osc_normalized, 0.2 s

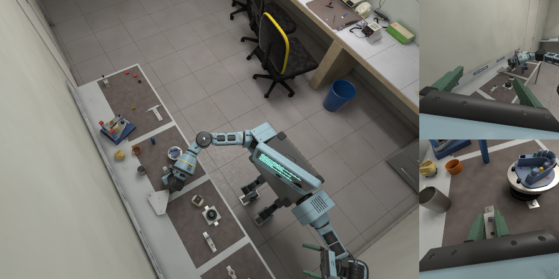R 630 -445 870, -1 -76 -65, -100 1 0, 24. L 346 386 1273, 67 -74 -7, -71 -62 -33, 110. Base. Camera 779 183 2513, -28 -36 -89, -84 54 4

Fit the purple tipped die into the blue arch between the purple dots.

[0.000, 0.000, 0.000, 0.000, 0.000, 0.000, 0.88, 0.000, 0.000, 0.000, 0.000, 0.000, 0.000, -1.00, 0.000, 0.000, 0.000]
